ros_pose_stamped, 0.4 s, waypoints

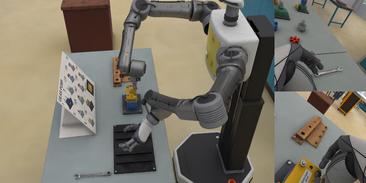R 528 -33 113, -1 0 -100, 5 -100 0, 10, tips 17 32 122, 18 69 124, 7 47 80, -11 44 71. L 596 383 157, 76 -27 -59, -18 -96 21, 68, tips 12 -9 134, 26 -93 135, 7 -93 135, -11 -44 71. Base. Camera 555 1336 1279, -2 -75 -66, -100 6 -3
right_pose: {position: {x: 0.5283, y: -0.0330, z: 0.1135}, orientation: {x: 1.000, y: 0.023, z: -0.004, w: 0.002}}
right_gripper: {position: 0.0098}
right_thumb: {thumb_x: 0.0166, thumb_y: 0.0322, thumb_z: 0.1224}
right_index: {index_x: 0.0182, index_y: 0.0693, index_z: 0.1236}
right_middle: {middle_x: 0.0068, middle_y: 0.0470, middle_z: 0.0801}
right_ring: {ring_x: -0.0111, ring_y: 0.0435, ring_z: 0.0709}
left_pose: {position: {x: 0.5963, y: 0.3828, z: 0.1573}, orientation: {x: 0.890, y: -0.038, z: 0.434, w: 0.135}}
left_gripper: {position: 0.0677}
left_thumb: {thumb_x: 0.0117, thumb_y: -0.0087, thumb_z: 0.1339}
left_index: {index_x: 0.0257, index_y: -0.0925, index_z: 0.1355}
left_middle: {middle_x: 0.0073, middle_y: -0.0926, middle_z: 0.1351}
left_ring: {ring_x: -0.0107, ring_y: -0.0436, ring_z: 0.0712}
base: {forward: 0.0000, left: 0.0000, turn_left: 0.000}

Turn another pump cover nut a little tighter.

right_pose: {position: {x: 0.5285, y: -0.0329, z: 0.1075}, orientation: {x: 1.000, y: 0.023, z: -0.003, w: 0.002}}
right_gripper: {position: 0.0000}
right_thumb: {thumb_x: 0.0181, thumb_y: 0.0399, thumb_z: 0.1224}
right_index: {index_x: 0.0190, index_y: 0.0621, index_z: 0.1234}
right_middle: {middle_x: 0.0068, middle_y: 0.0472, middle_z: 0.0797}
right_ring: {ring_x: -0.0113, ring_y: 0.0435, ring_z: 0.0706}
left_pose: {position: {x: 0.5962, y: 0.3828, z: 0.1573}, orientation: {x: 0.890, y: -0.038, z: 0.434, w: 0.135}}
left_gripper: {position: 0.0680}
left_thumb: {thumb_x: 0.0115, thumb_y: -0.0082, thumb_z: 0.1338}
left_index: {index_x: 0.0257, index_y: -0.0926, index_z: 0.1355}
left_middle: {middle_x: 0.0072, middle_y: -0.0934, middle_z: 0.1351}
left_ring: {ring_x: -0.0108, ring_y: -0.0432, ring_z: 0.0706}
base: {forward: 0.0001, left: 0.0000, turn_left: 0.000}
